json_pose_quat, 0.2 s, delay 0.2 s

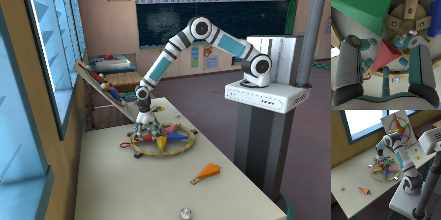R 544 -317 44, -5 2 -100, 64 77 -2, 74, tips 0 -45 146, 43 -14 146, 27 37 147, -26 36 147, -43 -14 146. Base. Camera 1126 566 610, -58 -72 -37, -77 64 -5
{"arm": {"position": [0.544, -0.317, 0.044], "rotation": [0.026, -0.337, -0.941, -0.001], "gripper": 0.074, "thumb": [0.000, -0.045, 0.146], "index": [0.043, -0.014, 0.146], "middle": [0.027, 0.037, 0.147], "ring": [-0.026, 0.036, 0.147], "little": [-0.043, -0.014, 0.146]}, "base": [0.000, 0.000, 0.000]}

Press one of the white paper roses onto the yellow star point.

{"arm": {"position": [0.549, -0.306, 0.090], "rotation": [0.013, -0.335, -0.942, 0.000], "gripper": 0.075, "ring": [-0.026, 0.037, 0.146]}}
